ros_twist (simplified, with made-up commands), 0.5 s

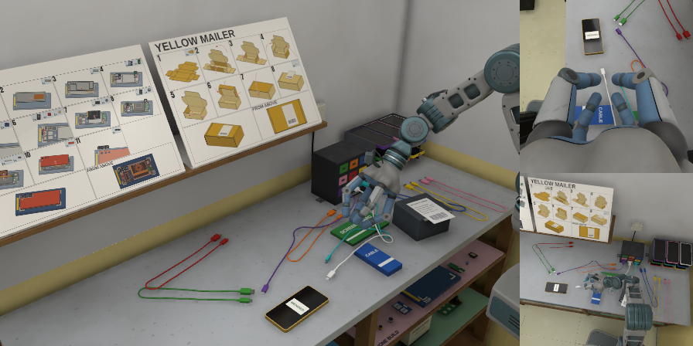R 483 292 141, -8 68 -73, 77 -42 -48, 33, tips 0 -26 157, 26 0 158, 0 26 158, -26 0 157. Base. Camera -368 1014 854, 78 -41 -47, -47 -88 -1

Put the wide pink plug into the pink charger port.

twist: {linear: {x: 0.068, y: -0.215, z: 0.048}, angular: {x: 0.01, y: 0.01, z: -0.65}}
gripper: {position: 0.033}
thumb: {thumb_x: 0.000, thumb_y: 0.000, thumb_z: 0.000}
index: {index_x: 0.000, index_y: 0.000, index_z: 0.000}
middle: {middle_x: 0.000, middle_y: 0.000, middle_z: 0.000}
ring: {ring_x: 0.000, ring_y: 0.000, ring_z: 0.000}
cmd_vel: {linear: {x: 0.000, y: 0.000}, angular: {z: 0.000}}
